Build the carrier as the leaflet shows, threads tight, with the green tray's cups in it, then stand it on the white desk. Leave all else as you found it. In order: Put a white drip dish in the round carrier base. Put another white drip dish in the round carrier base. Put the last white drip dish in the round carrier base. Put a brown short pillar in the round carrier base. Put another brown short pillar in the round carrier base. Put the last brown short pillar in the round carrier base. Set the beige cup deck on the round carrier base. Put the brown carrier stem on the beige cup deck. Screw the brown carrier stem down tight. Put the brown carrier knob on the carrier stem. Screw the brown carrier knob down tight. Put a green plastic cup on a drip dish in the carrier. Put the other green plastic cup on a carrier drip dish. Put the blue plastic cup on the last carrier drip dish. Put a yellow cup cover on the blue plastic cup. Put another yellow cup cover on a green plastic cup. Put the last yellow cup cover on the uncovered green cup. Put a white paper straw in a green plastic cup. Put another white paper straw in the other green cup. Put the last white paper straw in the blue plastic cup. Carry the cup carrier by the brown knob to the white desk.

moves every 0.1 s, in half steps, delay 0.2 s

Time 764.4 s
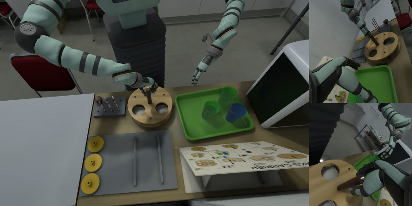C558 R489648353500600499586501551028t513519605i520559605m505560605e406575352 L551640369500600500565500576080t513510603i518411604m503411605e594589452

R502496502500390500500
R502496502500390502500e606498508
R500496502498392502500
R498496502498392502500
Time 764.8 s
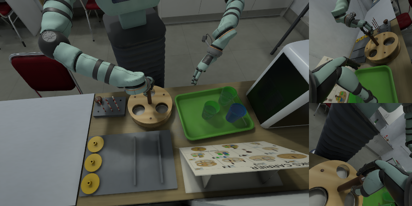C558 R489647354501600501532499595028t512519605i520560605m505560605e419578352 L551640369500600500565500576080t513510603i518411604m503411605e594589452

R498498502498390502500
R498498500496390501500
R498498500496390501500e552490520
R498496500496392501500
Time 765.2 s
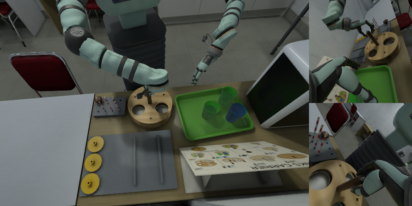C558 R489647354501600501451499587028t512519605i520560605m505560605e439578356 L551640369500600500565500576080t513510603i518411604m503411605e594589452

R496496501496392501500t500502500i500499500m500499500e519492507
R496498501496392501500t500506500i500496500m500495500
R496498499498394502500
R498498500498428500500i500496500m500495500
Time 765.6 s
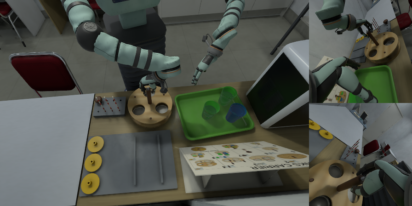C558 R489647354500600501401500512026t512520605i520559605m505559605e446576358 L551640369500600500565500576080t513510603i518411604m503411605e594588452

R498498502498476500500t500503499i500499500m500500499
R498500502500534500500t501509497i499498499m500498499
R498500500500582500500t501513496i499496499m500496498
R498498500500604500500t502514496i499495499
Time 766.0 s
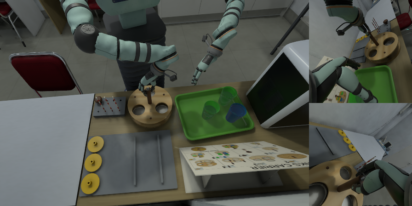C558 R489648354500600500403500475019t513524605i520555605m505555604e445577358 L551640369500600500565500576080t513510603i518411604m503411605e594588452

R496496499498610500500t503514495i499494498m500495498
R494496499498610500500t504515495i499493498m499494498
R494496499500610500500
R494496501500612498500
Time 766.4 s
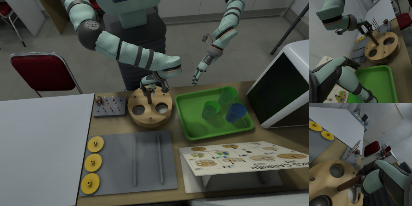C558 R489648354500600500408500540015t511526604i520555605m505554604e447575359 L551641369500600500565500576080t513510603i518411604m503411605e594588452

R496496501500612498500
R496496501500610500500
R495496503502610500500e412500480
R495496503502610498500t504517495i499492498m500494498
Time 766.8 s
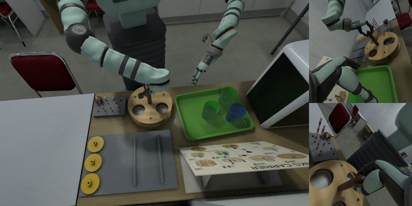C558 R489648354500600499478501598014t511526604i520554605m504553604e432577354 L551640369500600500565500576080t513510603i518411604m503411605e594588452

R498496502500612498500
R498496502500612498500e408488496
R495496503500610498500t508513496i499494498m501496498
R495496503500592498500t510508498i499496499m501498500
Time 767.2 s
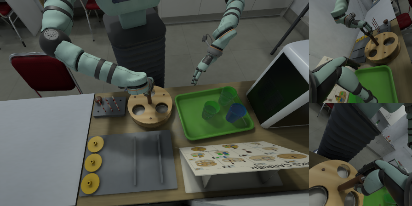C558 R489648353499600499558501582012t508528603i520554605m504552604e412575351 L551640369500600500565500576080t513510603i518411604m503411605e594588452

R497496504500570498500t510504499i499497499m500501500e477460494
R499496506500560498500t508502500i499498499m500503501e506440489
R497496506502556498500t505500500i499499500m500503501e514444490
R498496510502556498500t502502500i500499500m500500501e481504503
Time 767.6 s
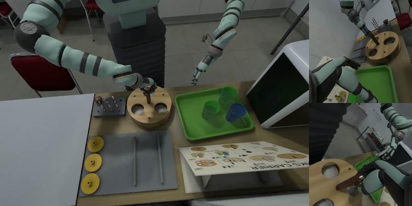C558 R489648353499600499593501537010t510529603i520553605m505550603e405569351 L550640369500600500565500576080t513510603i518411604m503411605e594588452

R500496512502560498500t502505499i500498500m500498500e450574521
R499496506500566498500e449596529
R498496502498576498500t503497501i500501501m500502501
R502496502498594498500t504495501
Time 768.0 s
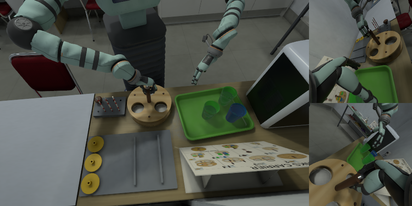C558 R489648354499600501599501488010t510528604i520552605m505551604e399574353 L551640369500600500565500576080t513510603i518411604m503411605e594588452

R504496503498606500500
R504496503498610500500t506497501
R503494505496590497500
R503496505496546497500t508501501
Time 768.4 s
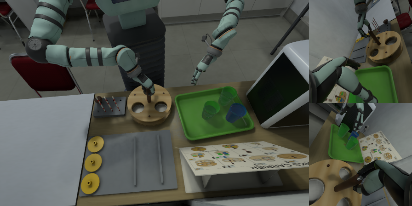C558 R488648353499600501567502426018t509523604i520553606m505553605e401593360 L550640369500600500565500576080t513510603i518411604m503411605e594589452

R502496502498514500500t506502500
R502496502
Rt506504499
Rt506504499
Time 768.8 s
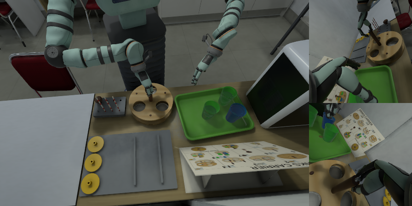C558 R488648354500600500542500409019t512522605i520553606m505553605e405598362 L551640369500600500565500576080t513510603i518411604m503411605e594589452

Rt506500499i500505500m500505500
Rt506495499i500508500m500508500
R502494502t506494499
Rt506494500
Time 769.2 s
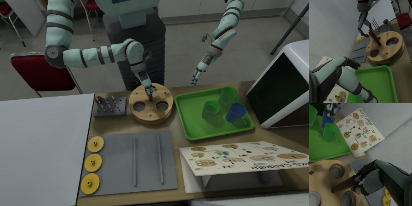C558 R488648354500600500542500409020t512522605i520554606m505555605e405598362 L550640369500600500565500576080t513510603i518411604m503411605e594589452

Rt505496500
hold
R502486502
R502462502t502502500e504480488
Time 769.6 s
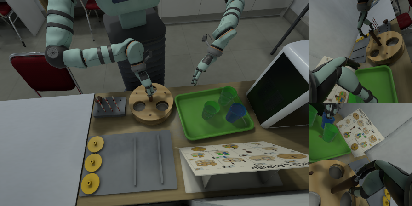C558 R488647354500600500542500409034t515515604i520561606m505561605e405597362 L551640369500600500565500576080t513510603i518411604m503411605e594589452

R500444502t501503500
R496442501t500504500
R481460503500498500500t498497500i500507500m500506500
R458490512500494500500t497490500i500512500m500512500
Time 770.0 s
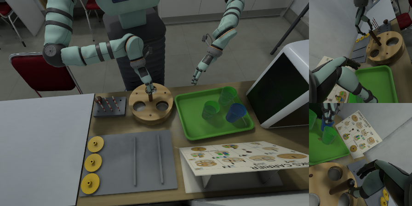C558 R489639354500600500542500409034t516515604i520561606m505561605e405593360 L551640369500600500565500576080t513510603i518411604m503411605e594588452

R433516516500492500500t497490500
R414532521500490500500
R405542524500490500500
R405542524500490500500e406480534
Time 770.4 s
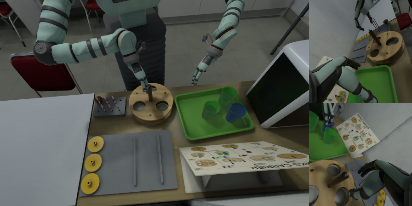C558 R478639356500600500546499411053t514507604i520572606m505572605e391592363 L551640369500600500565500576080t513510603i518411604m503411605e594589452

R405542524502490500500
R406540522502490500500
R404540522500490502500
R402542519500492502500
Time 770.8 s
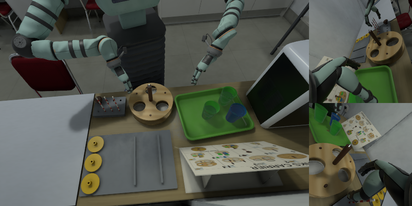C558 R457649362501600500553500415055t513505604i520573606m505573605e370587372 L550640369500600500565500576080t513510603i518411604m503411605e594589452

R403540515500492500500e434450545
R403540511500490500500e443448542
R404540504500490500500e454452539
R406540494500490500500
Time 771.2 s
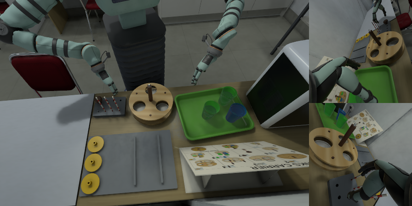C558 R435658365500600499559500419055t513505604i520573606m505573605e355577383 L550640369500600500565500576080t513510603i518411604m503411605e594589452

R419538488502492500500
R445536488502496500500
R473528492500498500500
R490512498
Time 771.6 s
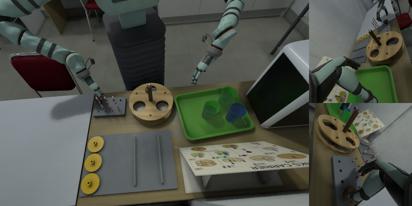C558 R416667364500600500564500423055t513505604i520573606m505573605e350571389 L550640369500600500565500576080t513510603i518411604m503411605e594589452

hold
hold
hold
hold
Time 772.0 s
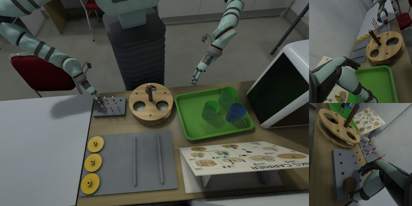C558 R414670363500600500565500424055t513505604i520573606m505573605e350572389 L550640369500600500565500576080t513510603i518411604m503411605e594589452

hold
R502498500
R504498501
hold
R500496502
hold
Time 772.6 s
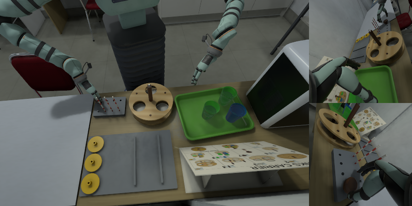C558 R415670363500600500565500424055t513505604i520573606m505573605e350573389 L550640369500600500565500576080t513510603i518411604m503411605e594589452

R500498502
R500510502
R500522502
R500526502
R500522502t500503500i500499500m500498500
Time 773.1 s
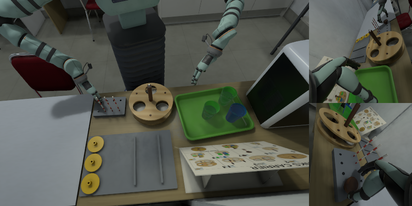C558 R415673363500600500565500424055t513505604i520573606m505573605e350575389 L550640369500600500565500576080t513510603i518411604m503411605e594589452

R498514500t500506500i500496500m500495500
hold
R500498502t500505500i500496500m500495500
Rt500504500i500496500m500495500
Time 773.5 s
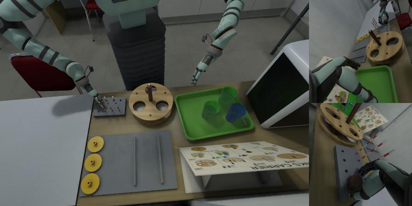C558 R415677363500600500565500424049t513509604i520571606m505570605e351578390 L550640369500600500565500576080t513510603i518411604m503411605e594589452

Rt500504500i500495500m500495500
Rt500504500i500495500m500495500
Rt500504500i500495500m500495500
Rt500499500i500494500m500500499
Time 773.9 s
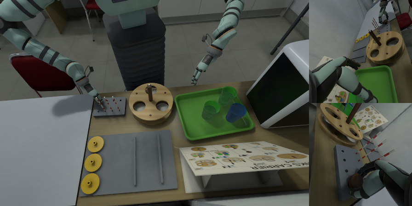C558 R415677363500600500565500424039t513513604i520565606m505564606e351578390 L550640369500600500565500576080t513510603i518411604m503411605e594589452

Rt500504499i500498499m500498499
R500498502t500510499i500497499m500496499
Rt501514498i500496499m500494499
R502496502
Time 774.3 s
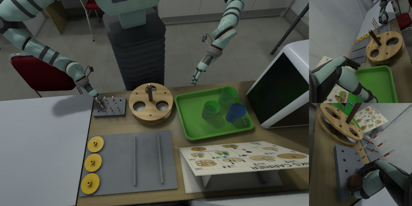C558 R415677363500600500565500424037t513513604i520563605m505563605e351578390 L550640369500600500565500576080t513510603i518411604m503411605e594589452

R502480502t501513498i499494499m500493498
R506460503500498500500
R527448510500494500500i499493499
R552446516500490498500t501514498m500493498e510480477
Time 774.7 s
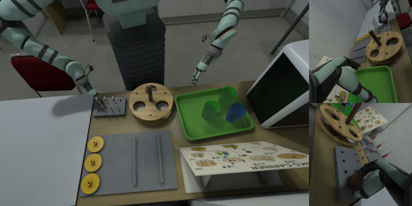C558 R415673363500600500565500424036t513514604i520563605m505563605e350575389 L550640369500600500565500576080t513510603i518411604m503411605e594589452

R573446515500490498500e522492465
R583446511500488500500
R587448503500488500500
R587448497500490500500
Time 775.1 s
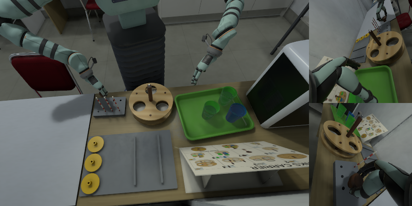C558 R430661366500600500571500429035t513515605i520563605m505562605e354573383 L550640369500600500565500576080t513510603i518411604m503411605e594589452

R588448493500490500500
R588446491500490500500
R586446491500490498500e561498445
R587448489500490498500
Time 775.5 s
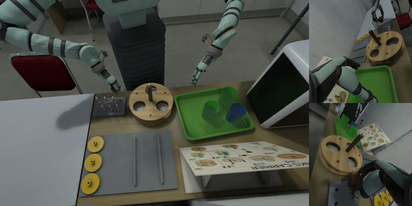C558 R450650364500600500576500435035t513515605i520563605m505562605e364575372 L550640369500600500565500576080t513510603i518411604m503411605e594589452

R587448489500490500500
R586446491500492500500
R586444491498490500500
R584444491498490500500
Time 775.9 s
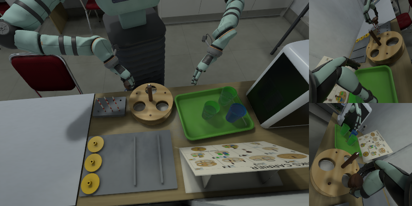C558 R469639361500600500581500441035t513515605i520563605m505562605e380574360 L550640369500600500565500576080t513510603i518411604m503411605e594589452

R578448492500490498500
R570456491500490498500
R550476493500492500500
R529496498
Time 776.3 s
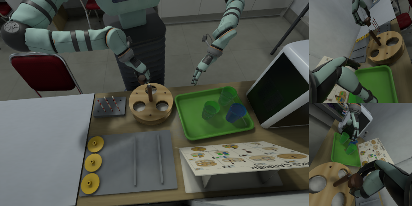C558 R487629358500600500585500447035t513515605i520563605m505562605e396570353 L551640369500600500565500576080t513510603i518411604m503411605e594588452

R512502500
R500500500498500498500e504498499
hold
hold
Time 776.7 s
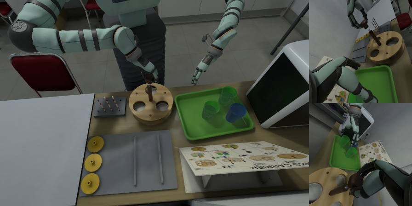C558 R491629358500600500586500449035t513515605i520563605m505562605e400570352 L551640369500600500565500576080t513510603i518411604m503411605e594589452

hold
hold
R498498502
R496498501
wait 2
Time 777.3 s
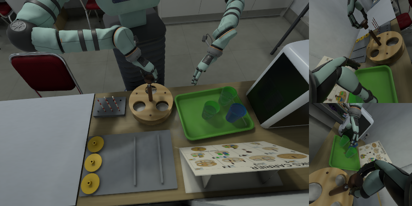C558 R491629358500600500586500449035t513515605i520563605m505562605e399569352 L551640369500600500565500576080t513510603i518411604m503411605e594589452

hold
R497508504
R495520505500500502500
R495520503
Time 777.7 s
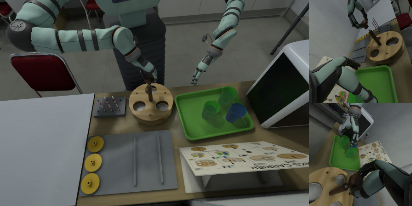C558 R490630358500600500586500449035t513515605i520563605m505562605e399570352 L551640369500600500565500576080t513510603i518411604m503411605e594589452

R498514502
R498506502
hold
hold
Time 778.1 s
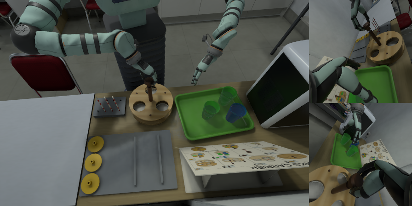C558 R490634358499600500586500449035t513515605i520563605m505562605e399573352 L551640369500600500565500576080t513510603i518411604m503411605e594589452

R498504502t502518496i499491498m500491497
R498508502t502517497m500491498
R499504504t500506500i500497500m500497500
R497498504500492500500t499499500i500501500m500501500
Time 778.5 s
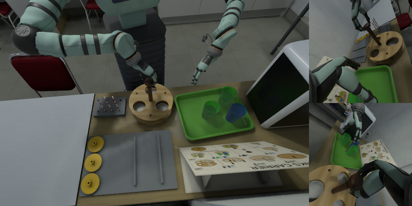C558 R490635358499600500586500449035t514515605i520563605m505562605e399574353 L551640369500600500565500576080t513510603i518411604m503411605e594589452

R495498505502456500500t500499500i500502500m500502500
R497500506502418500500t500498500i500502500m500502500
R497496504502412498500t500497500i500502500m500501500e517420484
R498494500500420498500t500495500i500504500m500503500
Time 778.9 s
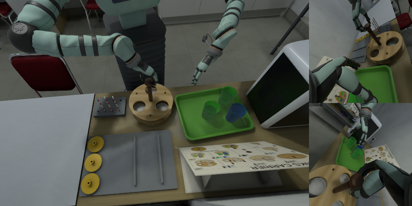C558 R490635359499600500598501479040t513513605i520566605m505566605e398568352 L551640369500600500565500576080t513510603i518411604m503411605e594589452

R499494496498424500500m500504500e523472493
R501496496500416500500t500498500m501503500e516536500
R500496502502404500500
R500494502502398498500
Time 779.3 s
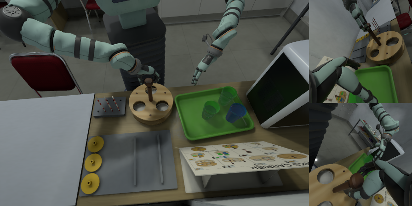C558 R490635358498600499592502540048t513509605i520569605m505570605e403562350 L551640369500600500565500576080t513510603i518411604m503411605e594588452

R500494502502398498500
R499498504502396500500
R500498502500396502500
R500496502498396502500e596494509
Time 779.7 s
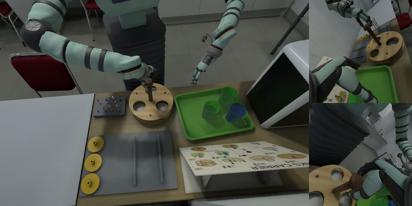C558 R490635358501600500537499593048t513509605i520569605m506570605e416570350 L550640369500600500565500576080t513510603i518411604m503411605e594589452

R498496502498396502500
R498498502498396502500
R498498500498396502500
R496496499496396501500
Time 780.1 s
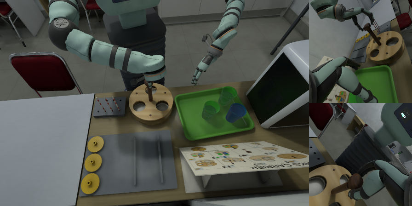C558 R490635359501600501469499595048t513509605i520569605m506570605e431569352 L551640369500600500565500576080t513510603i518411604m503411605e594588452

R496496499496396501500t500503500i500497500m500496500
R496498499496396501500t500505500i500495500m500495500
R498498500498408500500t500505500i500495500m500495500
R498498500498444500500t500504500i500495500m500495500
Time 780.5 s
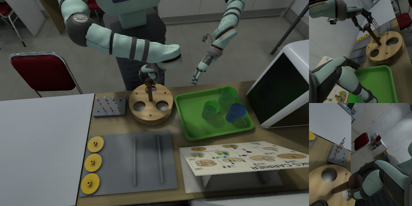C558 R490635359500600501410500544045t513510605i520568605m506568605e443568355 L551640369500600500565500576080t513510603i518411604m503411605e594588452

R498498500496492501500t500504500i500496500m500496500
R498498500498548502500t500506499m500497499
R498498500498590500500t501518496i499492498m499492497
R498498500498606500500t503529491i498486496m499487495
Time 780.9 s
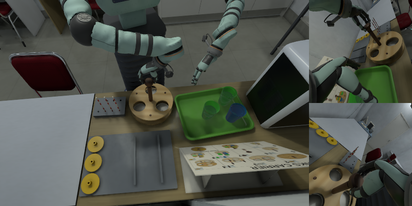C558 R490635359500600500404500528037t513514605i521564606m506563606e445568356 L551640369500600500565500576080t513510603i518411604m503411605e594589452

R496498501500610500500t503530490i498485496m499486495
R496496501500610498500t503529491i498484497m500485496
R496496501500610498500t503527492m500486496e428506481
R496496501500610500500t503525493i498486497m500488496
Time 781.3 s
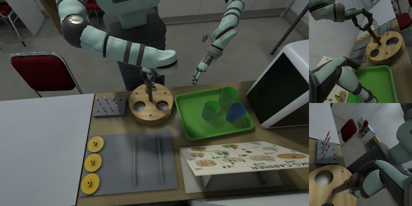C558 R490635358500600499455500589034t512516604i521563605m505562605e436569353 L551641368500600500565500576080t513510603i518411604m503411605e594589452

R496496501500610500500t503520495i498489498m500490497
R496498501500610498500t502515497i498492498m500493498e404502491
R496498501500610498500t502511498i499494499m500495499
R496496501500608498500t502509499i499495500m500497500
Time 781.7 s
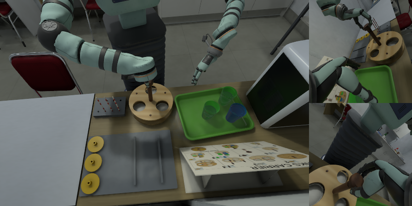C558 R490635358499600499536501593035t512515604i520562605m505562605e417569350 L551640369500600500565500576080t513510603i518411604m503411605e594588452

R496498501498606498500t502508499e435466500
R496498501498596498500t502512498i499493499m500494499
R496498501500584498500t502513498i499492498m500493498
R495498505502578498500e475496504
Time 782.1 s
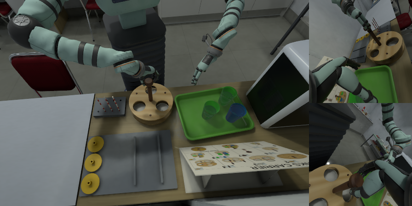C558 R490635358499600499592502540036t513515605i520563606m505563606e404562350 L551640369500600500565500576080t513510603i518411604m503411605e594589452

R495498507502580498500t502514497e461558514
R495498505500586500500t503517496i499491498m500492497e471580518
R495498503498596500500t504519496i499490498m500491497
R497496504496606497500t504520496i498488498m500489497
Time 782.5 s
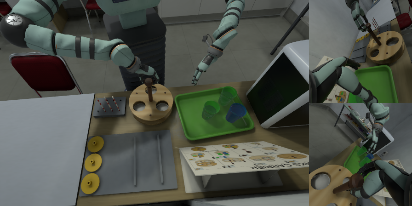C558 R490635358498600501599502488035t512515604i520563605m505563605e399565351 L551641368500600500565500576080t513510603i518411604m503411605e594589452

R499496504496610499500t503521495i498487497m500488497
R500496502498608500500t502520495
R500494502496572499500t502519495m500489497
R499494504496528499500t502518496i498488498
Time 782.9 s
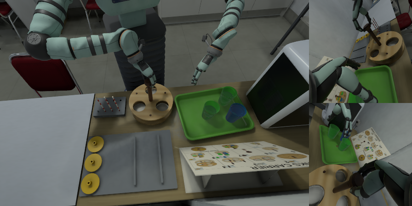C558 R490635358500600502552502415034t513516604i520563605m505563605e406583355 L551640369500600500565500576080t513510603i518411604m503411605e594589452

Rt502518496i498489498m500491498
hold
Rt502515497i499491498m500492498
Rt501506499i500496499m500497499
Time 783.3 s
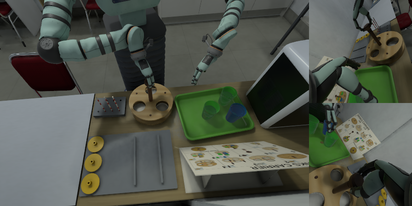C558 R490635358500600500541500409035t513516604i520563605m505563605e409585355 L551640369500600500565500576080t513510603i518411604m503411605e594589452

R500494502500496500500t500499500i500501500m500500499
R500494502500462500500t500499500m500501500
R498496502500420500500t500499500i500502500m500501500
R495496503500398500500t500498500i500502500m500502500e437442490
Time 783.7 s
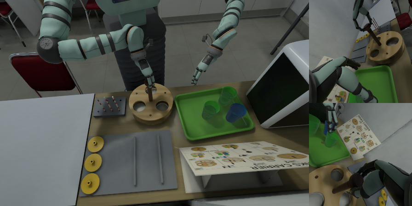C558 R490635358500600501546501411038t513514605i520564605m505564605e409585355 L551640369500600500565500576080t513510603i518411604m503411605e594589452

R496496501502392498500t500495500i500504500m500504500
R496496501502398498500i500504500m501505500
R498496502502408498500e507422483
R500496500502414498500m501501500
